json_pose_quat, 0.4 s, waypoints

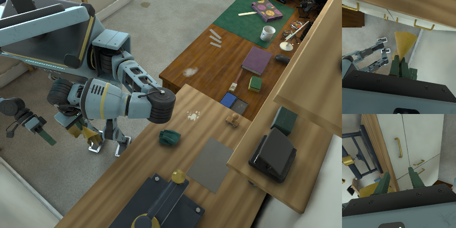R 396 69 918, 30 76 -58, -22 -53 -82, 50. L 343 213 1039, 0 0 -100, 93 -37 0, 4. Base. Camera 683 623 1827, -52 -9 -85, -24 97 4
{"right": {"position": [0.396, 0.069, 0.918], "rotation": [0.452, -0.871, 0.169, -0.087], "gripper": 0.050}, "left": {"position": [0.343, 0.213, 1.039], "rotation": [0.001, -0.829, -0.560, 0.002], "gripper": 0.004}, "base": [0.000, 0.000, 0.000]}

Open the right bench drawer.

{"left": {"gripper": 0.000}}
